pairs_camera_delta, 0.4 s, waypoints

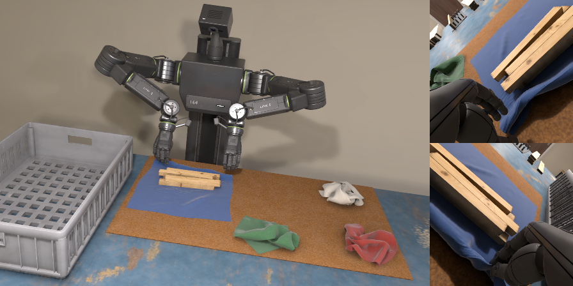R -188 69 1678, -9 88 46, -12 45 -88, 0, tips 13 36 104, 18 43 106, 4 41 106, -10 38 102, -23 40 91. L 46 82 1660, -8 85 52, 13 -51 85, 29, tips 12 -18 104, 17 -60 105, 4 -61 105, -10 -61 102, -23 -63 92. Base. Camera 807, 10 -90 -41

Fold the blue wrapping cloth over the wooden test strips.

R: position x=-1 y=+4 z=-7 thumb thumb_x=+6 thumb_y=+37 thumb_z=-26 index index_x=-4 index_y=-24 index_z=-13 middle middle_x=+0 middle_y=-12 middle_z=-7 ring ring_x=+0 ring_y=+0 ring_z=+0 little little_x=-1 little_y=+1 little_z=+1 | L: position x=+0 y=+1 z=+0 grip=+1 thumb thumb_x=+0 thumb_y=+0 thumb_z=+0 index index_x=+0 index_y=+0 index_z=+0 middle middle_x=+0 middle_y=-1 middle_z=+0 ring ring_x=+0 ring_y=+0 ring_z=+0 little little_x=+0 little_y=+0 little_z=+0 | base forward=-5 left=+0 turn_left=+0.0
